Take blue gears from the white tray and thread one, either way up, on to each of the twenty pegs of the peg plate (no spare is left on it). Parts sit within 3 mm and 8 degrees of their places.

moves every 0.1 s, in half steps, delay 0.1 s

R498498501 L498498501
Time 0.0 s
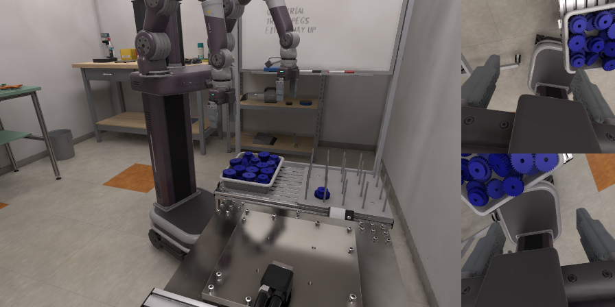C523 R494576498500600500434500425094e476452507 L561564546499600500435500424094e531448569

B499499496
B496496486
B492492473
B488488459
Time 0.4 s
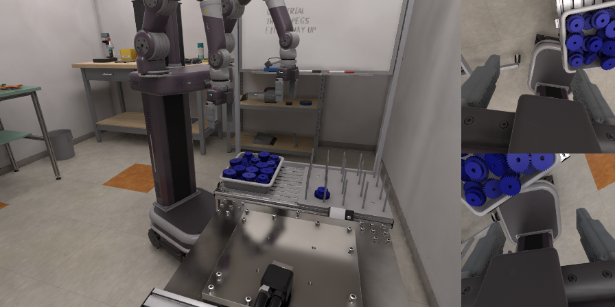C523 R491576497500600500432500427094e474452507 L559564543499600500433500426094e530448567

B484484446
B481481436
B478479428
B476479424
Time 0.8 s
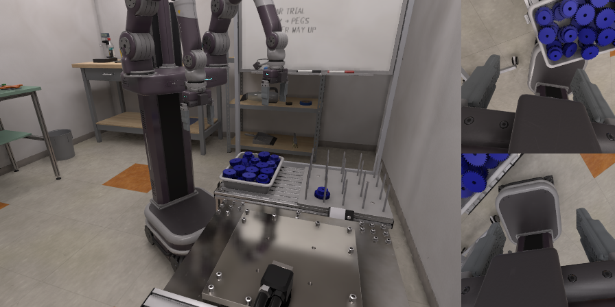C523 R468576491500600500421500439094e456452503 L543564525499600501422500438094e519448555

B476478422
B477478423
B478479426
B479481432
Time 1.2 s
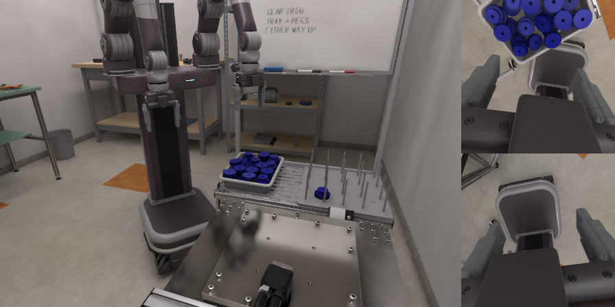C523 R436576489500600500409500458094e427452503 L516564506500600501410500457094e500448540

B482483441
B486486453
B490490465
B494494479
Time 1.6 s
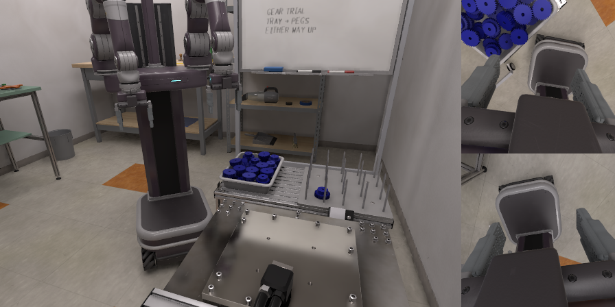C523 R413576492500600500404500473094e404452508 L494564496500600501404500472094e483448532

B498498490
B502502490
B505505478
B508507463
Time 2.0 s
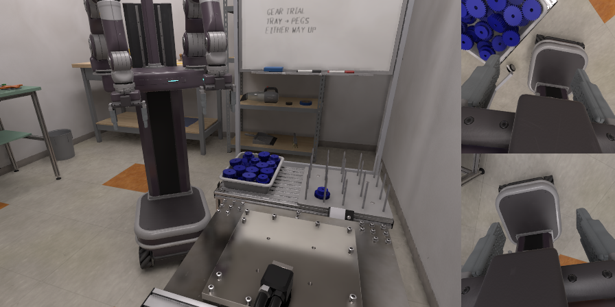C523 R409576492500600500403500477094e399452509 L491564493500600501403500476094e479448529

B511508450
B513510440
B515511432
B516512425
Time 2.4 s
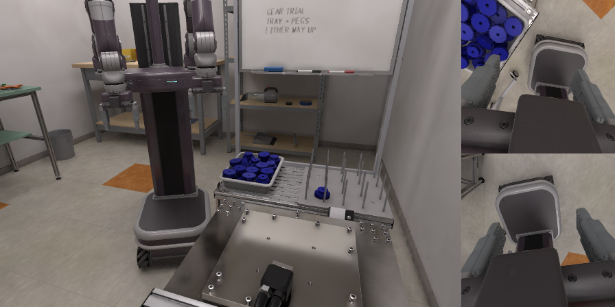C523 R400576490500600500400500492094e394452509 L481564478500600501400500491094e476448518

B517513422
B517513422
B517513424
B515512429
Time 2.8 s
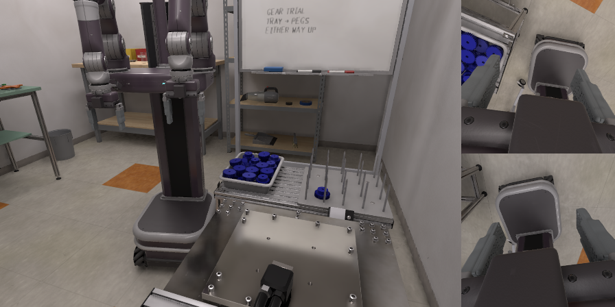C523 R387576490500600500401500514094e386452509 L464564460500600501401500513094e467448500

B513510438
B511508448
B509507460
B506505473
